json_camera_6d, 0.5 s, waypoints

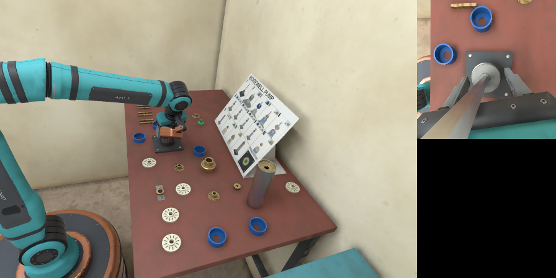R -175 -28 969, -30 54 78, 84 -24 49, 72. Camera 624, 11 -81 -58
{"arm": {"position": [-0.175, -0.028, 0.969], "rotation": [-0.448, -0.806, 0.386, 0.842, -0.236, 0.485], "gripper": 0.072}}

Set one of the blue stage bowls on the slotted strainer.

{"arm": {"position": [-0.135, -0.053, 0.936], "rotation": [-0.562, -0.767, 0.311, 0.752, -0.316, 0.578], "gripper": 0.072}}
